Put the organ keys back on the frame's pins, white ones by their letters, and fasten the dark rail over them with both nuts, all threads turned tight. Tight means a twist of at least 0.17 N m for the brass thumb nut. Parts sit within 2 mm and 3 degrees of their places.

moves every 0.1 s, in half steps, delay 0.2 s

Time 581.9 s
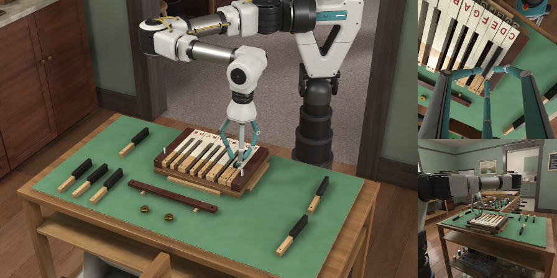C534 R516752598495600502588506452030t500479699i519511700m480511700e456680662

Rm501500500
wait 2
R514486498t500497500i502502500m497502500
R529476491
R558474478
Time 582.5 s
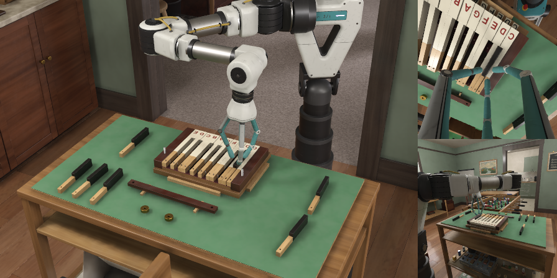C534 R516751598495600503588506452029t500479699i518510700m482510699e457680662

R586480465t500499500
R610488456499498498500
R625494449
R633496449e575496396
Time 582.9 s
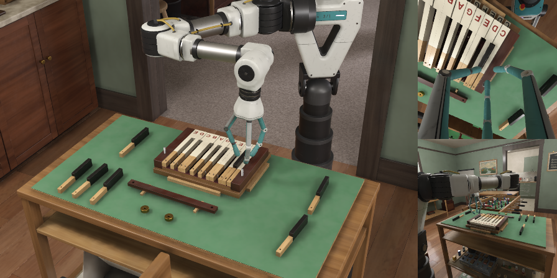C534 R523749595495600503588506452035t500476699i520512700m479512699e460679655

R635498448
R636498446498498499500
R636498446
R634500446497498497500
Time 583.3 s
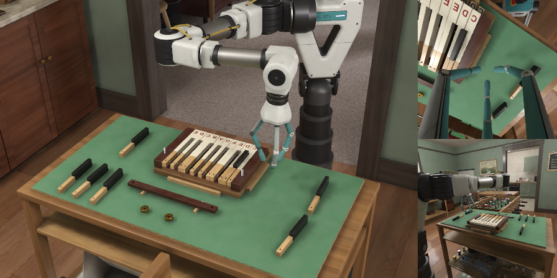C534 R542748587495600503588505453035t500476699i520512700m479512699e471679638

R631504449
R614518457e588508438
R594532465498498499500
R560546477
